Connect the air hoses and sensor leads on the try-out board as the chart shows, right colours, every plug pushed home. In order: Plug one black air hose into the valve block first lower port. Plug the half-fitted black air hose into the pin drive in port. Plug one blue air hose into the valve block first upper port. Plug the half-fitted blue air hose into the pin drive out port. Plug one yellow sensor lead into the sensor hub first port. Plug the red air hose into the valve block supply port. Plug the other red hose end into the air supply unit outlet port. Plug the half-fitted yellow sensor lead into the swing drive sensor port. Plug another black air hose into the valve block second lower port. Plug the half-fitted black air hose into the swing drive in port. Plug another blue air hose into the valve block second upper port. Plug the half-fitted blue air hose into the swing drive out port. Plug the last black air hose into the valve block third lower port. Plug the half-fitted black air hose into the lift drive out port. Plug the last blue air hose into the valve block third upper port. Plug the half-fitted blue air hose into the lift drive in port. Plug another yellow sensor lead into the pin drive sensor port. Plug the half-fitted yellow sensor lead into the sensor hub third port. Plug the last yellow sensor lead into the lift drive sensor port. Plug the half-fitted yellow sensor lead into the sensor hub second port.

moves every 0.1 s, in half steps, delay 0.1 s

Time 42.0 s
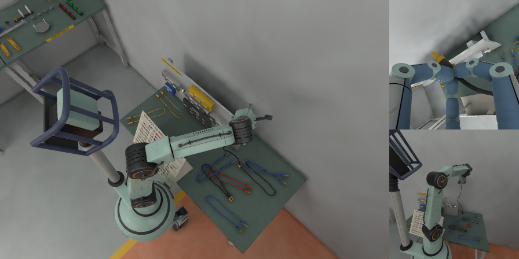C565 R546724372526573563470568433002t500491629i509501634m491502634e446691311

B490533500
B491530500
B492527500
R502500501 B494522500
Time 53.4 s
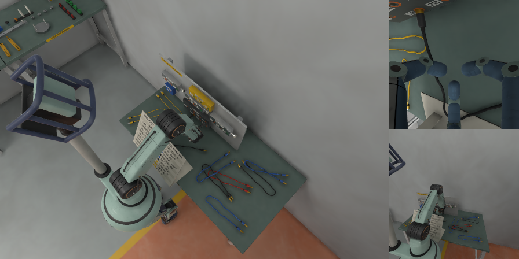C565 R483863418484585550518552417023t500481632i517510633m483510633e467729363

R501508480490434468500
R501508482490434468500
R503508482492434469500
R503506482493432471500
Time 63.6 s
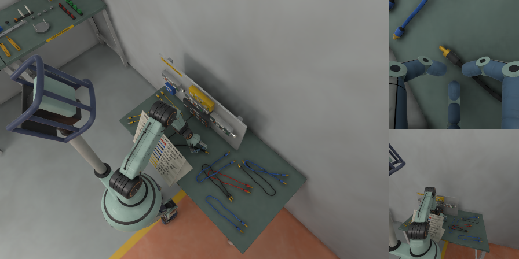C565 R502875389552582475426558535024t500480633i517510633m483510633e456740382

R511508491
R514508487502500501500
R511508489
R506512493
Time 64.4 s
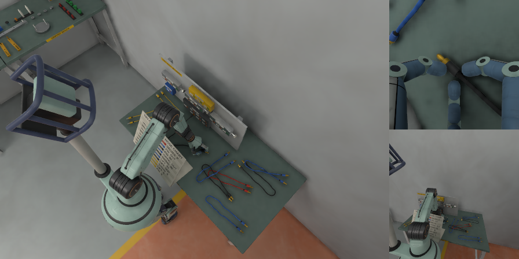C565 R504880387552582476426557535023t500480633i517509633m483509632e459744382

hold
hold
R503512497500498500500
R505518497t500505499i495499500m504499500
R507518498i496500501m504499501
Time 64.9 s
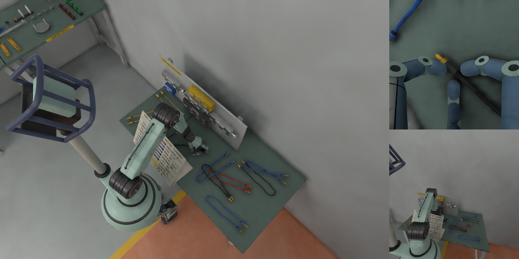C565 R504880387551582476425557535022t500480633i517508632m483508632e460745382

Rt500505500
Rt500499500i495501501m504500501
Ri495500500m505500500
Ri495500500m505499500
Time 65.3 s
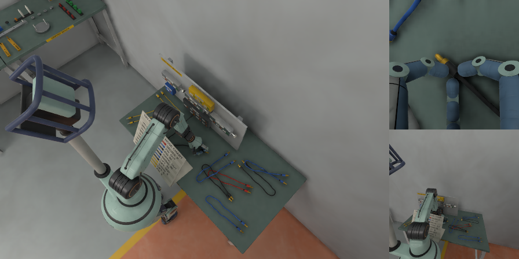C565 R504881387551582476425557535015t500483632i514505632m486505633e460745382

R505516497i495501500m505500500
Ri499504500m505500500
Rm503502500
Rt500501500i496502499m504502498
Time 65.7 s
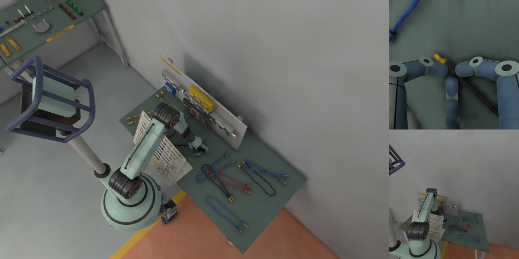C565 R504881387551582476425557535013t500481631i513503632m489503632e460745382

Rt500503499i494501498m505500497
R503508497
R503500497
R502490499m506500497
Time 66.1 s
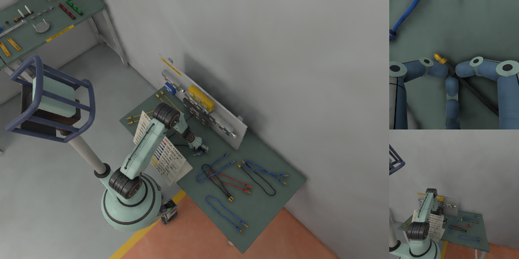C565 R504881387551582476425557535012t500483631i513504631m489503632e460745381

R502482499i494499497m507499496
R500474500t500503499i494498497m506498496
R498472499i493498497m506498496
R498480499
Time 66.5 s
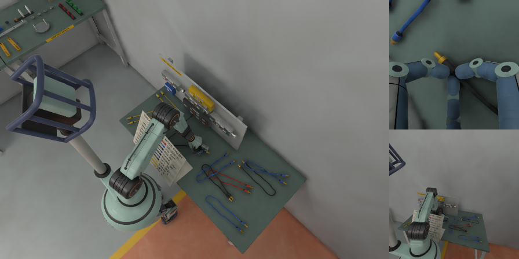C565 R505877387552582476426557535008t500485630i511504631m491503631e459740380

Rt500502500i493498497m507498496
hold
Rt500502500
R499498502498498499500t500503499i491497495m509497494
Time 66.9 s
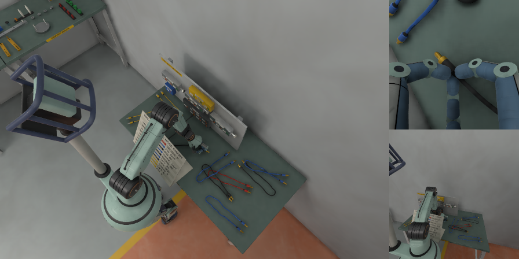C565 R504875387552582476426557535007t500487630i510504632m491503632e458739380

R494488515496490501500t500505498i489495493m512495492
R485474531495478503500i489495492
R475460545493466502500t500504498i488495492m513495491
R470450558489456501500t500503499m513495491
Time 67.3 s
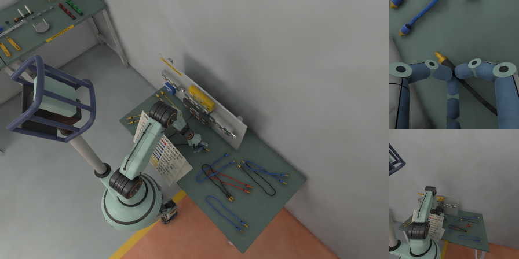C565 R502871392554582480422557524003t500490628i510503632m491502632e454735380

R465444567487450501500
R464442571485446500500
R464438571486446498500t500503500i487496492
R462438571487448494500m514496491
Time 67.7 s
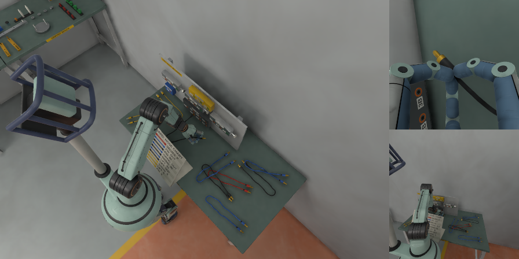C565 R495858407559581494419558487002t500491629i510502632m491501633e444726378

R462440571488450492500t500503499
R464442571488450492500t500503499i487496491m514495490
R466444565488454492500m515495490
R467448559490458491500t500504498i486495490
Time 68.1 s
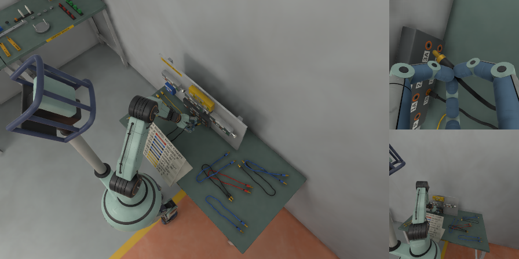C565 R486843424563577511437559450002t500491629i510502633m491501634e435719376

R471454552492464492500
R478462544494470492500
R484470535494476492500m515495489
R490478528496482493500
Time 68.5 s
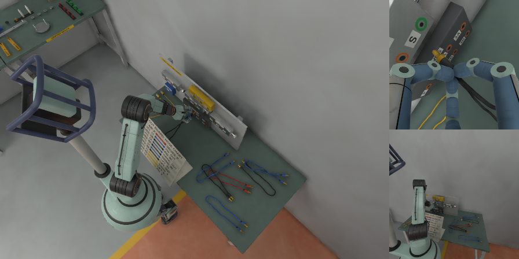C565 R481835434564574522454559433002t500491630i510502634m492501634e431715374

R494484521497488495500
R496490514499492498500
R498494508501494498500
hold
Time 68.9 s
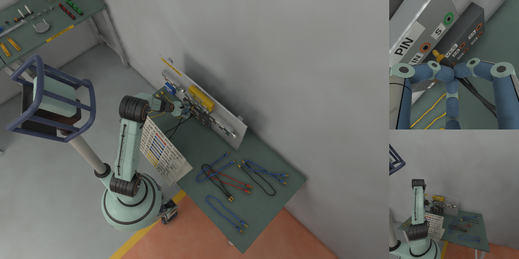C565 R480832438564572525461559430002t500491630i510502634m492501634e430714373

R500500500500500500500
hold
hold
hold
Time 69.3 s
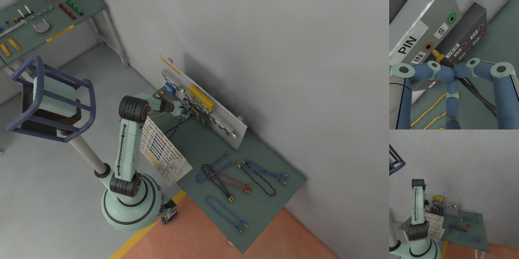C565 R480832438564572525461559430002t500491630i510502634m492501634e430714373

R503498503496500501500
R506498508493500502500
R506498508493498504500
R506498508493498504500
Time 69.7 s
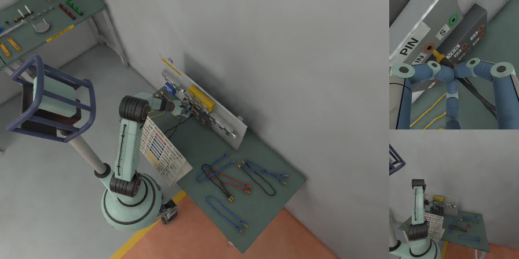C565 R481832439563574523461557428002t500491630i510502634m492501634e431715373

hold
hold
hold
R501500502498500501500
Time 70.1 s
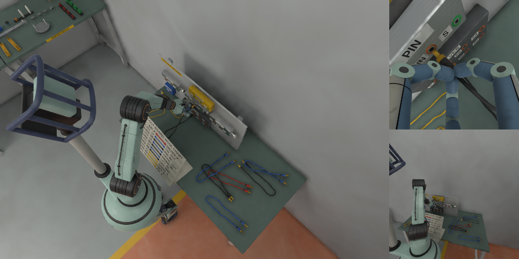C565 R481832440562575522460554426002t500491630i510502634m492501634e431715374

R503500505
R505500505
R508500508
R511500511503498497500
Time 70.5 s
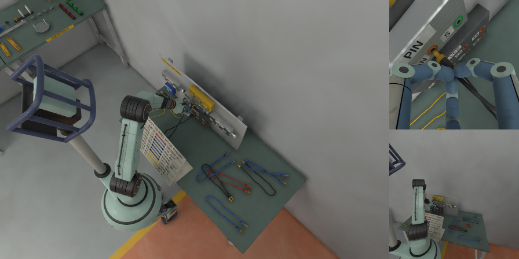C565 R482832441562576521460553425002t500491630i510502634m492501634e431716374

R515500514508496494500
R518498519511494491500
R521498522511494489500t500504498
R521498522
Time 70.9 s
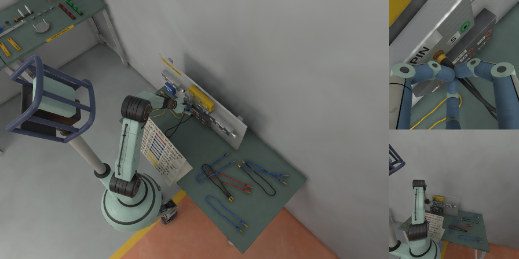C565 R484831443565571527465559427002t500493629i510504633m491503634e432717375

R521502520
R518500517
hold
hold
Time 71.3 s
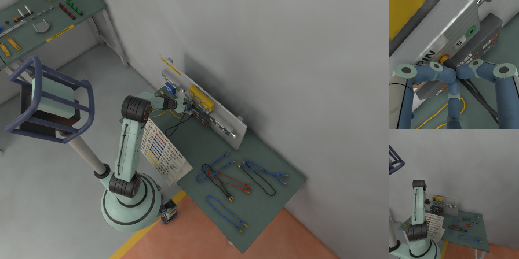C565 R485831444566570529467561428002t500494629i510506633m491505634e432717375

hold
hold
R508502508
R499500502
R498500499
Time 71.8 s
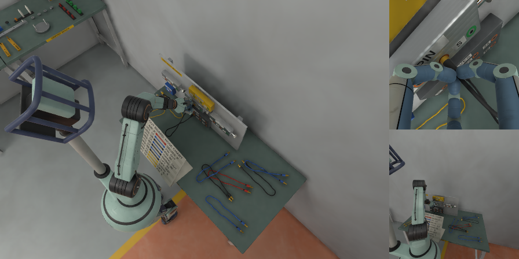C565 R485831444566569529467561428002t500494629i510505633m491504634e432717375

R498500499
Rt500499500i491496493m510496492
Rt500493501i500502497m500502496
Rt500489503i506506499m492507498
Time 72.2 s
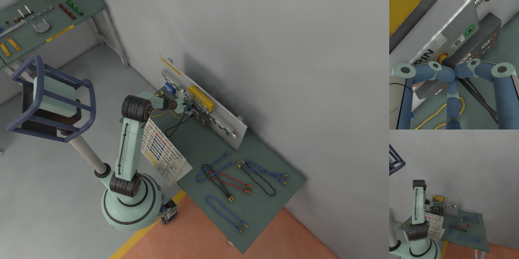C565 R485831443566569529467561428002t500492630i510503633m491503634e432717375

Rt500490503i508507500m491508499
Rt500493502i507506500
Ri504502501m496502501
Rt500499500i501500500
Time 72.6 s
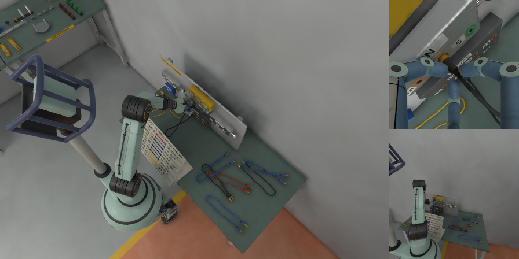C565 R485831444566569529467561428022t500481633i517510632m483510632e432717375

R500498500
R496494499
R490488497
R485480496
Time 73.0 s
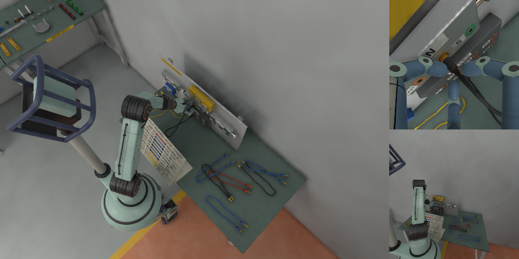C565 R483829443566569529467561428023t500480633i517510633m483510633e431716374

R481474495m501500500
R479472494
R479472492
R487482494
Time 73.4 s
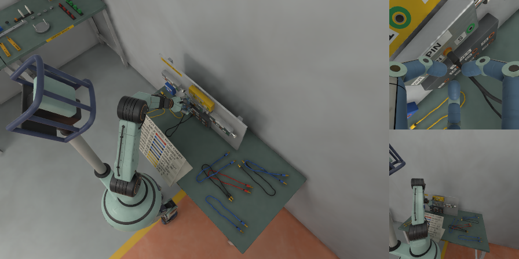C565 R479823442566569529467562428023t500480633i517510633m483510633e428712370

hold
hold
hold
R503494497509510506500
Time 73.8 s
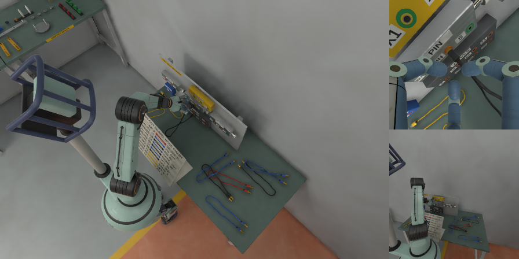C565 R479823442566569529467561428023t500480633i517510633m483510633e428711370

R505490491521522516500
R511486484531532523500
R514484479536542528500
R517486476539548531500
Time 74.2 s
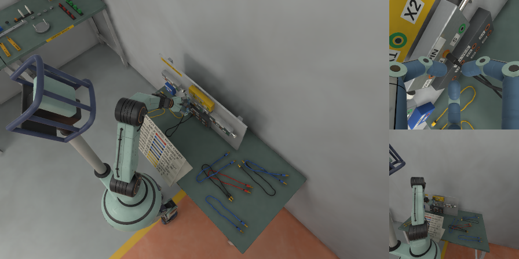C565 R481820439561573529443567452023t500480633i517510633m483510633e429708365

R521490475541552534500
R527498470539554533500
R528506464537558533500
R531514461535560532500
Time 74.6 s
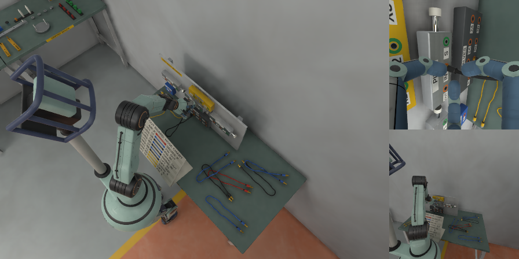C565 R487820431553580527416553507023t500480633i517510633m483510633e432705360

R532520459533558532500
R532528459531558531500
R532534459531560531500
R531540456530562533500
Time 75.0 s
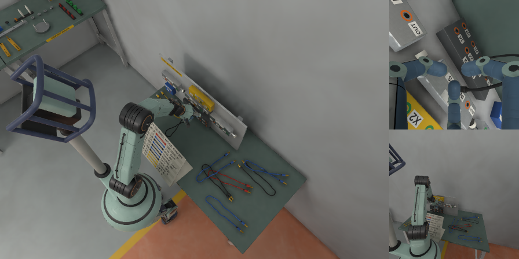C565 R493827422545586525421525556023t500480633i517510633m483510633e438705357

R529542456528562533500
R530542458527560530500
R529544460529562531500
R531544461529564529500
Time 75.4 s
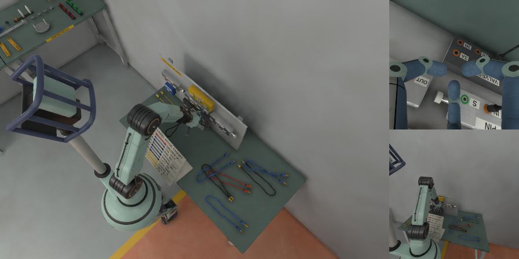C565 R499835414536590525447498585023t500480633i517510633m483510633e445708357

R532544459526566528500
R534544451520566524500
R538544446519566522500
R534538466525562521500
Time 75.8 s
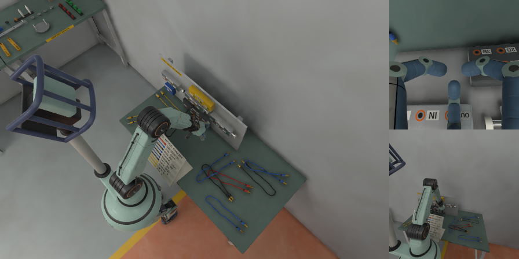C565 R507846403531592524504473596023t500480633i517510633m483510633e454713356

R531528494534554520500
R534528491533554517500
R539536465526564519500
R542542451523568523500
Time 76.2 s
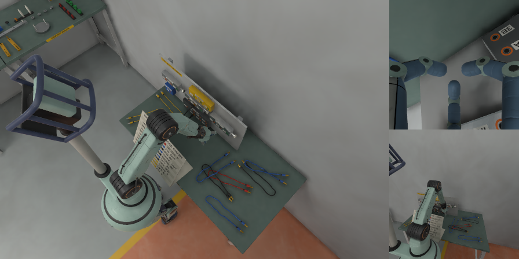C565 R515853398530590530550458576023t500480633i517510633m483510633e462718355

R543540456523566521500
R544538460526568518500
R543538462529570516500
R543540462529568516500
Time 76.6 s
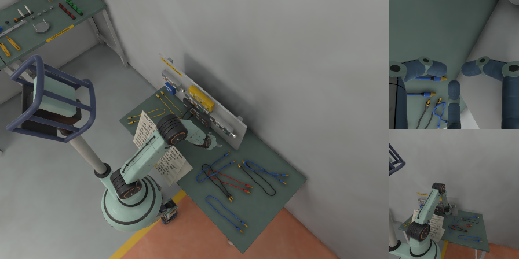C565 R523861391533589532582456538023t500480633i517510633m483510633e472725353

R543540462531566515500
R544538462532564513500
R541536464528558510500
R538534467525552509500
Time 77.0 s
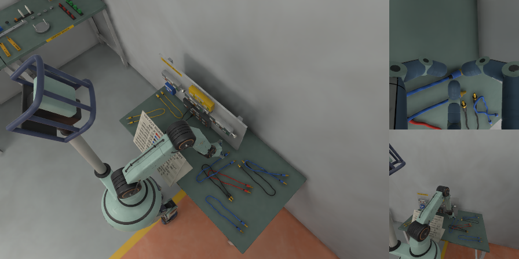C565 R534870382541585535591464480023t500480633i517510633m483510633e480734349

R530530473521542506500
R522522479517530505500
R516516486512522503500
R510510492506512502500
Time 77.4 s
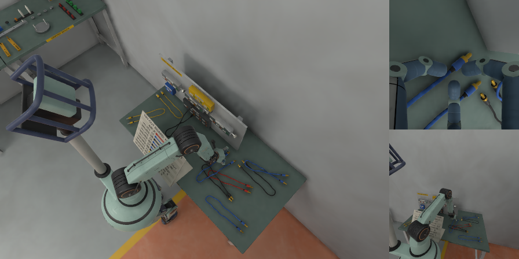C565 R539874378545582535586471459023t500480633i517510633m483510633e485739347

R503506497502504501500
hold
hold
R503500503506502491500
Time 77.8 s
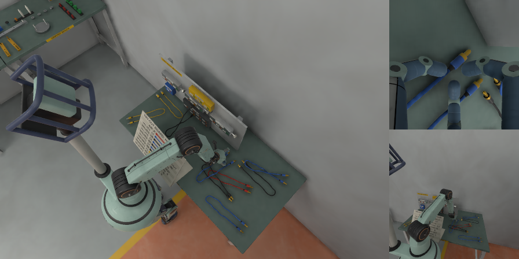C565 R539875377545582535585471457023t500480633i517510633m483510633e485740347

R507500506514504481500
R509500505516504478500
R511500505516504479500
R505508504509502488500
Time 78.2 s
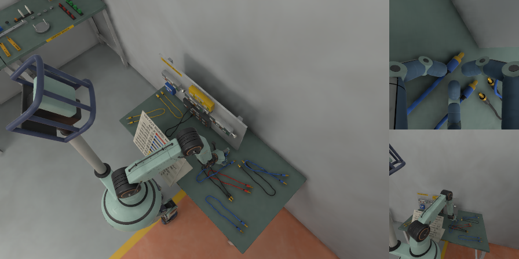C565 R541875378558570542579464450023t500480633i517510633m483510633e488745348

R502516501
R500518500
R500516500
R500510500
